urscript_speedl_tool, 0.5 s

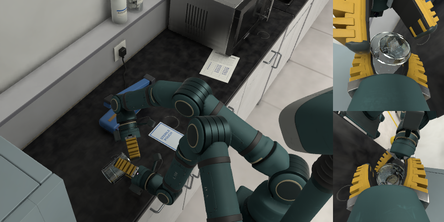R -55 1067 711, 27 58 -77, 3 -80 -59, 66. L -97 1084 678, -83 14 54, 30 93 22, 62. Camera 1197, 4 75 66, 100 -5 0

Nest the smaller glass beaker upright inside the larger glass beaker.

speedl(in_tool([0.039, 0.007, -0.067, 0.00, 0.00, 0.00]), a=5) # right
rq_move(66) # right
speedl(in_tool([-0.002, 0.002, -0.014, -0.02, -0.01, -0.14]), a=5) # left
rq_move(112) # left
